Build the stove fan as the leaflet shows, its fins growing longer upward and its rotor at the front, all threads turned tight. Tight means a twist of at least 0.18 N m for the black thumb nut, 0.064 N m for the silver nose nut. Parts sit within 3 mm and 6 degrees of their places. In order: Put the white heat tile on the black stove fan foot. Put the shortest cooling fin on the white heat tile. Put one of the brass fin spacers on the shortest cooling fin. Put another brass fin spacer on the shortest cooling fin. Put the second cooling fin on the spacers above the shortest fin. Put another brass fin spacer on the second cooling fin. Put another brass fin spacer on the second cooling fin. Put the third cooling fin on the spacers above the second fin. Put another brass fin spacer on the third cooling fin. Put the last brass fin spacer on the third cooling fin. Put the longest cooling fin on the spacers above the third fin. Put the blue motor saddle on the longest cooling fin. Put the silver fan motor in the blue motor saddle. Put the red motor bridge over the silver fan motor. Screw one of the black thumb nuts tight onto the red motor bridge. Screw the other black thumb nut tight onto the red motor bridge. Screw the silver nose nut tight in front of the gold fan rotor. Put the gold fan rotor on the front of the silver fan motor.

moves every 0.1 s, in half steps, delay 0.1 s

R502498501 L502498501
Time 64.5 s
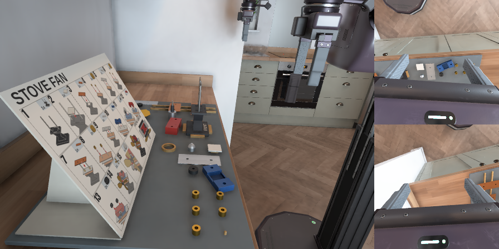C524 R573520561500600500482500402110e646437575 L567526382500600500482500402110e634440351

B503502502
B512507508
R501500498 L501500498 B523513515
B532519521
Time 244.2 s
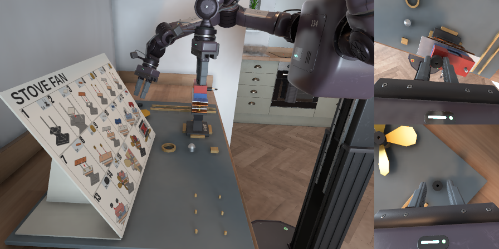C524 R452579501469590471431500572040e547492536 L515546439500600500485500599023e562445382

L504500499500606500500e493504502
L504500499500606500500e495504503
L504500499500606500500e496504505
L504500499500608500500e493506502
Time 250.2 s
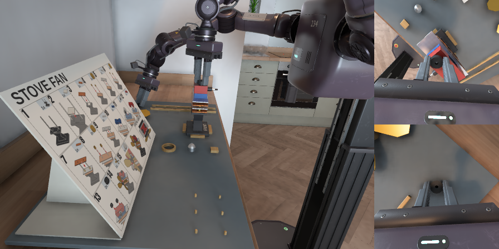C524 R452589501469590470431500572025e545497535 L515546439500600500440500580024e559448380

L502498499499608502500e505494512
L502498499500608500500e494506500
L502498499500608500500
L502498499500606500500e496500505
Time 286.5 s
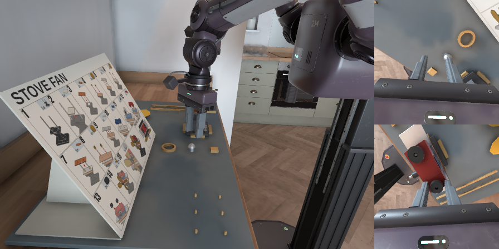C524 R515546456500600500406500535032e564445510 L509572400499600500443500582036e555475347

R501500502500388500500e497502497
R503498503500388500500e497502495
R504498501500400500481
R504498501498440499500
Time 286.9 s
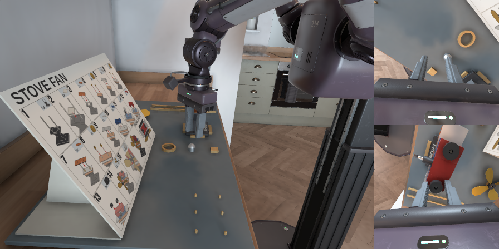C524 R515546456500600500413500452032e564445510 L509572400499600500443500582036e555475347

hold
R501498502500498500500
R501500502
hold
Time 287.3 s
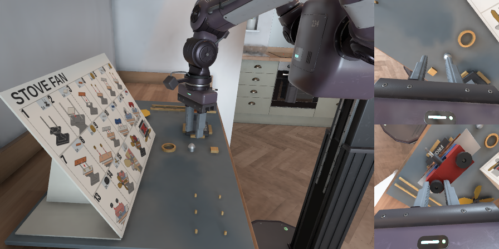C524 R515546456501600500428500430025e565445509 L509572400499600500443500582036e555475347

R501500502500512500500
R501500502500552500500
R501500502500592500500
R501500502500610500500
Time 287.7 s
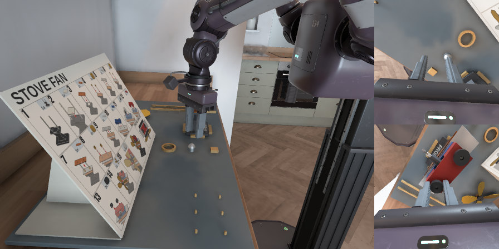C524 R515546456501600500417500444025e564446510 L509572400499600500443500582036e555475347

R501500502500612500500
R501500502500612500500
R501500502500614500500
R501500502500612500500e481522507
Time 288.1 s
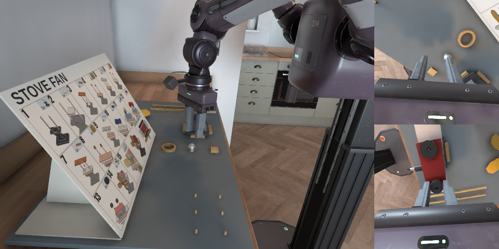C524 R515546456500600500403500524025e559451515 L509572400499600500443500582036e555475347

R502500501500612500500
R502500501500614500500
R502500501500614500500
R502500501500612500500e485518500
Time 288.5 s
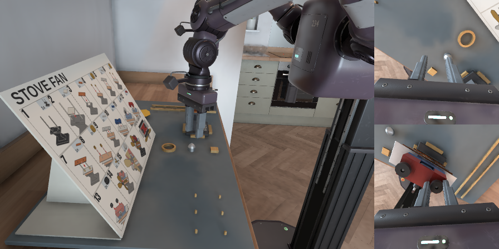C524 R515546456500600500456500590025e556456518 L509572400499600500443500582036e555475347

R504500501500612500500e495504494
R504500501500612500500e496502493
R502500501500614500500e497502491
R502500501500614500500e499498489
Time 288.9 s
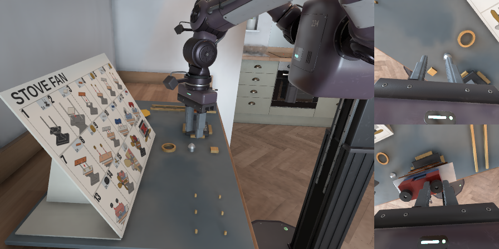C524 R515546456499600500538500592025e554458519 L509572400499600500443500582036e555475347

R502500501500612500500e497502491
R502500501500612500500e496502493
R502500501500614500500e495504494
R502500501500614500500e498500491
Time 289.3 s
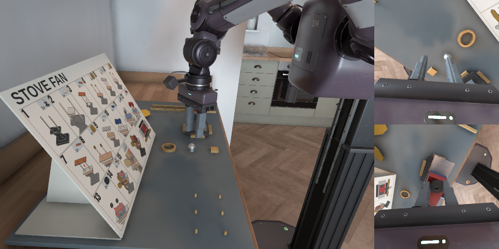C524 R515546456500600501595500531025e554458518 L509572400499600500443500582036e555475347

R502500501500614500500e495504494
R502500501500614500500e495502494
R502500501500604500500e495504494
R502500501500562500500
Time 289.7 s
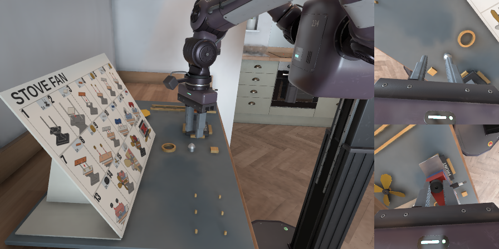C524 R515546456500600501591500458025e554458518 L509572400499600500443500582036e555475347

hold
R503500503
hold
R503500503500504500512
hold
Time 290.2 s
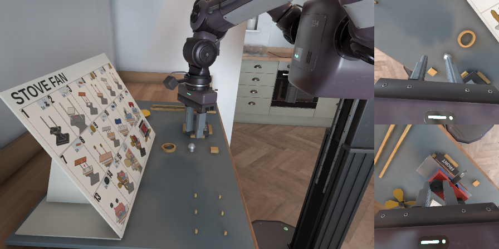C524 R515546456500600501570500429025e554458518 L509572400499600500443500582036e555475347

hold
hold
hold
hold
hold
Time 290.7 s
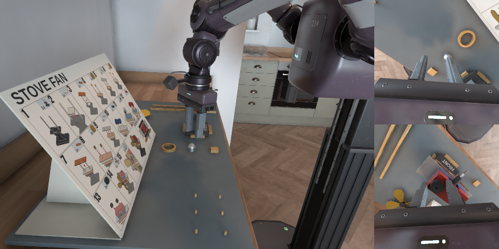C524 R515546456501600501569500428037e554458518 L509572400499600500443500582036e555475347

hold
R504488501 L502512521
R501476502 L502528540
R493466504499492502500 L504532547e469510539
R482464505499478504500e519474485 L503530545500500500500
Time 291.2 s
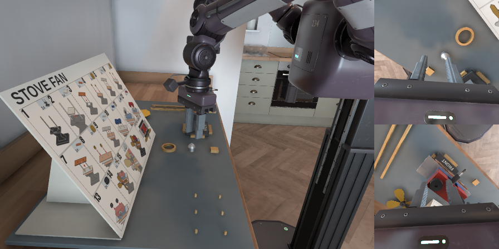C524 R515544456501600501569500427037e555457518 L509575404499600500443500582036e552477350

R463478504500458508500e517476480 L502518528
R447496503500442513500e504488478
R439514502502436513500
R438526504504434514506
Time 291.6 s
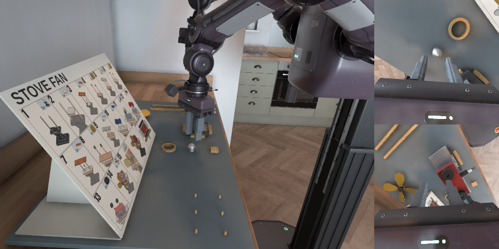C524 R507539457495600500587505451037e558453515 L509579410500600500443500582036e548478355

R440532505504432516500
R444536504506432516500
R446538505508432515500e479522485 L503498503
R447538503510432516500e473534492
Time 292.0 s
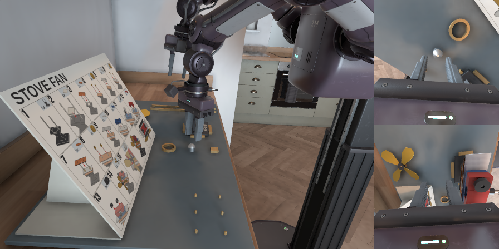C524 R493546458485599498599515500037e555455511 L509579410500600500443500582036e548478355

R445540502511434518500e467544498
R445540502513434519500e466552502
R446540505516434517500e471548498
R448540505518434518500e473548498
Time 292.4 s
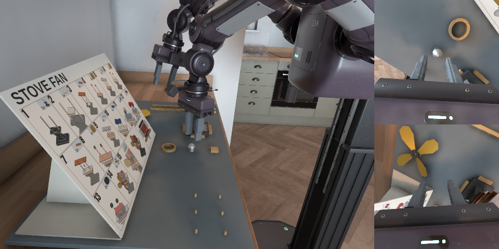C524 R480555458474596496583524550043e549463511 L509579410499600500443500582036e548478355

R448538501518436518500e474550496
R447540503519436518500e475550492
R449540503521436519500e478546489
R447540503524436518500e481546486
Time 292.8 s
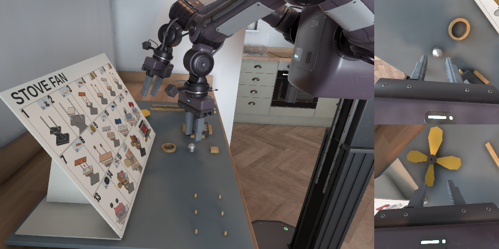C524 R467565459464593495545522586043e544473511 L509579410499600500443500582036e548478355

R448538501526438518500e482550484
R451536502526442518500e483552487
R464528502521454515500e488544492
R477518501514470510500
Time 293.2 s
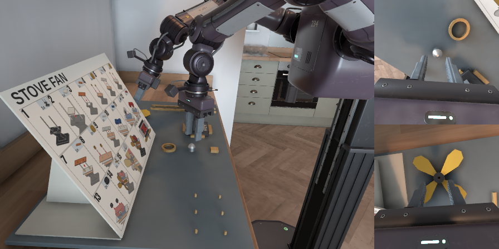C524 R455574459455589493498507600043e541483508 L509579410500600500443500582036e548478355

R489506503506486506500
hold
hold
R504498501
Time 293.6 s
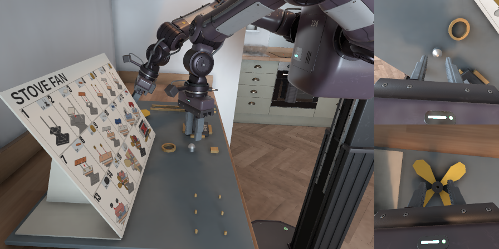C524 R451577459452587492484500599043e540486508 L509579410499600500443500582036e548478355

hold
hold
hold
R505498504
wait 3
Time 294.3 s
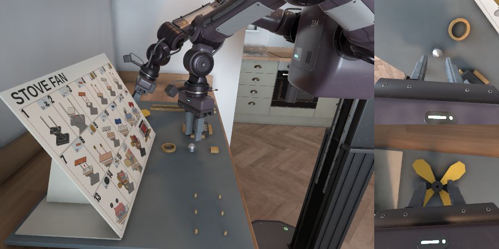C524 R452577459452587492484500599043e540485508 L509579410500600500443500582036e548478355

R500508500500496500500 L502510501
R498520499e496528499 L500524500
R500532500500496500500e494538500 L499540502
R499536502500496500500 L499548502
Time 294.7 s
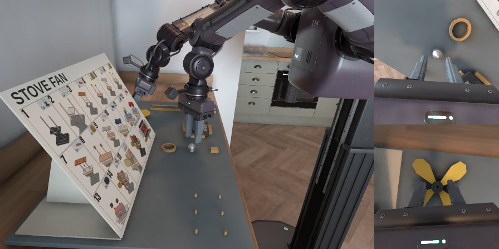C524 R451578459452587492482500598043e539488508 L509581410500600500443500582036e548479355

R499526502 L501536502
R502514501 L502518501
L504506501
hold
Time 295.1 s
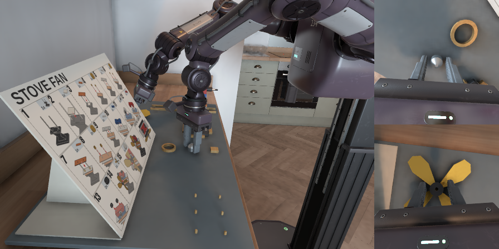C524 R451585459453588491480500598043e538492508 L509590410500600500443500582036e546483356

hold
R503498503500500500460 L502498501500500500464
R503500503500500500460
R504498501500500500460
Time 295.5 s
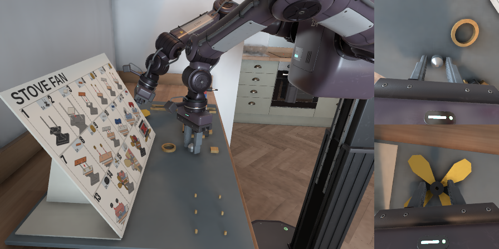C524 R451585459452587491480500598043e538492508 L509590410500600500443500582036e546483356

R504498501
hold
R501498502499500502470
hold
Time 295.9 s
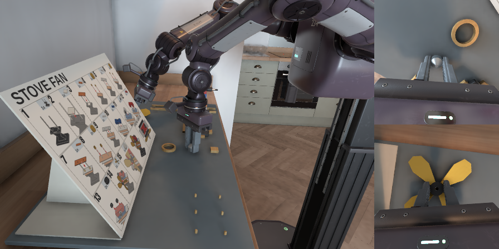C524 R451585459452587491480500598027e538492508 L509590410500600500443500582023e546483356

hold
hold
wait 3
R504494501 L500490500
R504486501 L499478498
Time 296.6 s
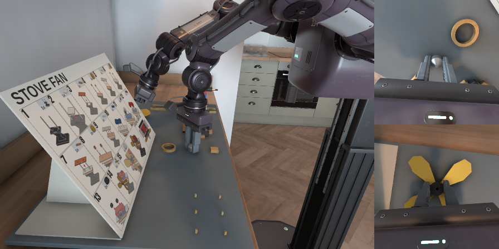C524 R451585459452587490480500598026e539492508 L509590410500600500443500582023e546483356

R504472501 L491456487
R506462502 L479438473
R512454502 L464426460
R518446501 L455422449e518464495
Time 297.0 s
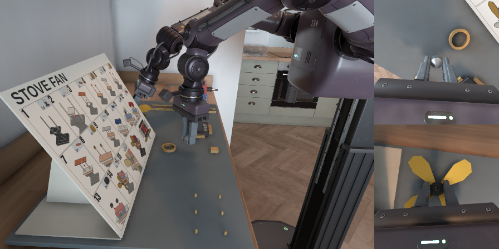C524 R451580459452587491480500598026e539489509 L506582407499600500443499582023e548479354

R539432501 L450424443
R558420501 L452430444
R568408502 L463446455
R573406501501500498500 L476464470
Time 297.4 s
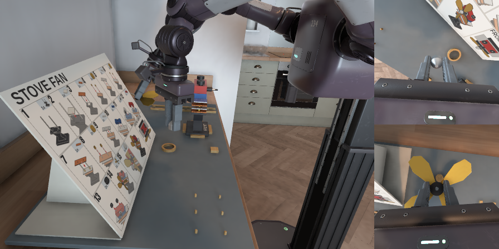C524 R461563459451587490480500598026e543479516 L494564393500600501443499582023e553472352

R573406501e534444527 L488484486
R573406501e537444524
R571406501
R567410499 L504498501
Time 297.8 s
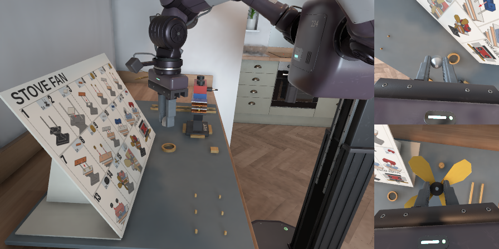C524 R476542459452587491480500598026e551466524 L491561391500600500443500582023e553471352

R552428499
R535452500
R516476501
hold
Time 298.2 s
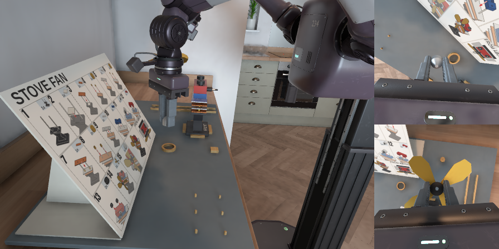C524 R486529458452587491480500598026e557459528 L491561390500600500443500582023e553471352

hold
R504498501
hold
hold
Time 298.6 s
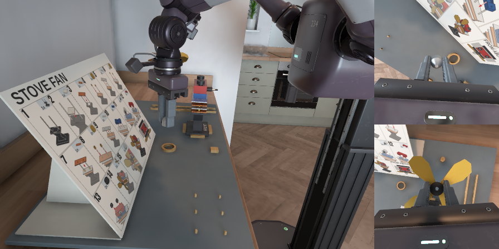C524 R486529458452587491480500598026e558458528 L491561391500600500443500582023e553471352

hold
L503496503
hold
R504498501
